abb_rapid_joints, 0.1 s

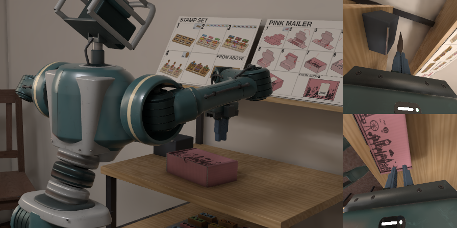R joints 101 18 -99 79 -78 86 -24, 509 -50 150, -1 1 -100, 99 -10 -1, 16. L joints 69 77 -100 122 -37 -40 29, 521 292 125, 97 -19 -15, 16 2 99, 0. Torso joints 342. Base. Camera -906 -1229 567, 69 70 -18, 71 -70 2
T_ROB_R: MoveAbsJ [101.0,17.7,-98.9,79.5,-77.8,86.2,-23.6], vmax, fine, tool0;
T_ROB_R: g_MoveTo 16.1;
T_ROB_L: MoveAbsJ [68.6,77.5,-100.3,122.3,-36.8,-39.7,28.8], vmax, fine, tool0;
T_ROB_L: g_MoveTo 0.2;
Set_torso [342.1];
Set_base [0.0,0.0,0.0];

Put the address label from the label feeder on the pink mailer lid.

T_ROB_R: MoveAbsJ [101.2,17.5,-98.8,77.5,-77.8,86.9,-25.2], vmax, fine, tool0;
T_ROB_R: g_MoveTo 0.1;
T_ROB_L: MoveAbsJ [71.3,81.9,-99.3,127.3,-29.7,-38.0,23.0], vmax, fine, tool0;
T_ROB_L: g_MoveTo 0.0;
Set_base [0.1,0.0,0.0];
